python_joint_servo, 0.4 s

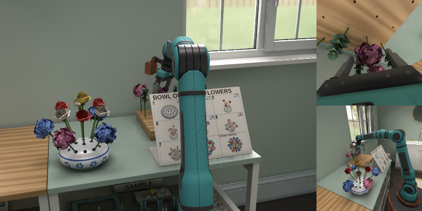R joints -4 13 85 14 71 -56, 844 109 950, 16 25 -96, -83 55 0, 94. Base. Camera -901 122 1423, 95 0 -30, 0 -100 -1
arm.servo_j([-0.074, 0.228, 1.484, 0.250, 1.235, -0.970])
arm.gripper.move(0.094)
base.move(0.000, 0.000, 0.000)

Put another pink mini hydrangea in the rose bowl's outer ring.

arm.servo_j([-0.083, 0.239, 1.517, 0.253, 1.188, -0.973])
